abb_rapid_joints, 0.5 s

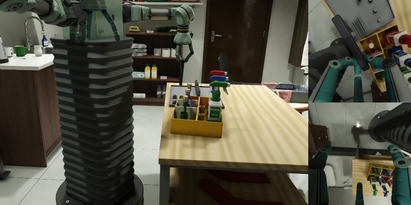R joints 112 71 -82 125 -120 139 95, 340 -344 438, 0 0 -100, 0 100 0, 142, tips 0 -82 147, 71 41 147, -71 41 147. L joints 90 47 -89 119 -130 121 55, 418 236 284, -6 11 -99, 91 42 0, 13, tips 0 21 146, 7 -9 142, -7 -10 142. Torso joints 492. Base. Camera 1038 -1097 525, -48 82 -31, 86 51 1
T_ROB_R: MoveAbsJ [111.5,70.7,-81.7,125.1,-120.4,139.4,95.2], vmax, fine, tool0;
T_ROB_R: g_MoveTo 142.1;
T_ROB_R: Set_thumb [0.0,-81.8,146.7];
T_ROB_R: Set_index [70.7,40.8,146.7];
T_ROB_R: Set_middle [-70.7,40.8,146.7];
T_ROB_L: MoveAbsJ [89.6,47.4,-88.8,118.9,-130.4,121.0,54.9], vmax, fine, tool0;
T_ROB_L: g_MoveTo 13.3;
T_ROB_L: Set_thumb [0.0,20.8,145.9];
T_ROB_L: Set_index [6.8,-9.4,142.0];
T_ROB_L: Set_middle [-6.5,-9.5,141.6];
Set_torso [491.6];
Set_base [0.0,0.0,0.0];

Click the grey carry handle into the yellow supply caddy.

T_ROB_R: MoveAbsJ [111.6,70.8,-81.6,125.3,-120.3,139.5,95.3], vmax, fine, tool0;
T_ROB_L: MoveAbsJ [94.4,25.1,-91.3,87.0,-128.3,120.2,42.2], vmax, fine, tool0;
T_ROB_L: g_MoveTo 0.0;
T_ROB_L: Set_thumb [0.0,-0.5,135.5];
T_ROB_L: Set_index [-5.7,3.3,131.6];
T_ROB_L: Set_middle [4.3,3.6,132.6];
